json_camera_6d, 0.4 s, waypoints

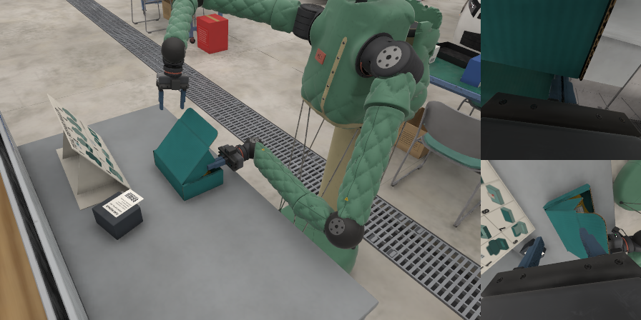R -262 -207 1309, -12 87 47, 89 -11 44, 70. L -116 22 1284, -82 34 -47, 58 53 -62, 2. Base. Camera 939, 4 -78 -63
{"right": {"position": [-0.262, -0.207, 1.309], "rotation": [-0.430, -0.473, 0.769, 0.894, -0.106, 0.435], "gripper": 0.070}, "left": {"position": [-0.116, 0.022, 1.284], "rotation": [-0.038, 0.781, 0.623, 0.578, 0.526, -0.624], "gripper": 0.002}, "base": [0.000, 0.000, 0.000]}

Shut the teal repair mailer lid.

{"right": {"position": [-0.208, -0.154, 1.279], "rotation": [-0.561, -0.530, 0.636, 0.823, -0.274, 0.498], "gripper": 0.070}, "left": {"position": [-0.116, 0.023, 1.284], "rotation": [-0.037, 0.779, 0.626, 0.579, 0.528, -0.622], "gripper": 0.000}, "base": [0.000, 0.000, 0.000]}
